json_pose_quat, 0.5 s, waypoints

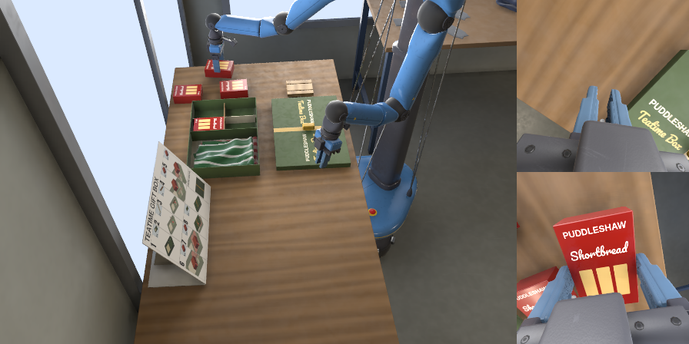R 488 -619 74, 0 0 -100, -63 -77 0, 82. L 505 215 142, 21 0 -98, 0 -100 0, 16. Base. Camera 1256 1113 1397, -32 -58 -75, -85 52 -4
{"right": {"position": [0.488, -0.619, 0.074], "rotation": [0.001, -0.942, 0.337, -0.001], "gripper": 0.082}, "left": {"position": [0.505, 0.215, 0.142], "rotation": [0.001, -0.994, 0.002, -0.106], "gripper": 0.016}, "base": [0.000, 0.000, 0.000]}

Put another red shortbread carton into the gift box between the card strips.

{"right": {"position": [0.533, -0.564, 0.144], "rotation": [0.001, -0.942, 0.337, 0.000], "gripper": 0.072}, "left": {"position": [0.504, 0.216, 0.143], "rotation": [0.000, -0.995, -0.001, -0.104]}, "base": [0.000, 0.000, -0.001]}
